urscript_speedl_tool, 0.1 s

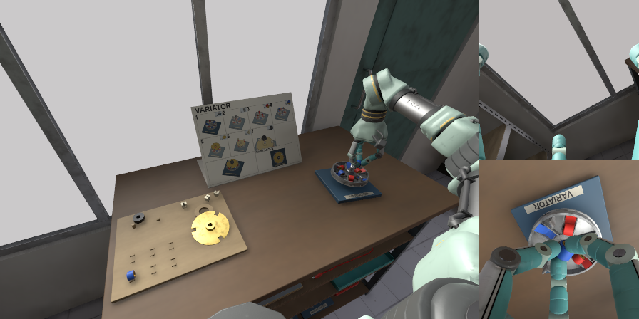R 398 406 549, 11 99 -5, -77 11 63, 9, tips 0 -7 145, 14 8 146, -12 6 146. L -525 136 43, -31 7 95, 95 5 31, 142, tips 0 82 147, 71 -41 147, -71 -41 147. Base. Head -30 36. Camera 549, 0 59 81, 100 0 0

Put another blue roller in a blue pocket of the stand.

speedl(in_tool([-0.052, -0.009, 0.096, 0.11, 0.10, 0.17]), a=5) # right
rq_move(255) # right
set_thumb([0.000, 0.000, 0.000]) # right
set_index([0.000, 0.000, 0.000]) # right
set_middle([0.000, 0.000, 0.000]) # right
speedl(in_tool([0.000, 0.000, 0.000, 0.00, 0.00, 0.00]), a=5) # left
rq_move(0) # left
set_thumb([0.000, 0.000, 0.000]) # left
set_index([0.000, 0.000, 0.000]) # left
set_middle([0.000, 0.000, 0.000]) # left
set_base([0.000, 0.000, 0.00])
set_head([0.00, 0.00])
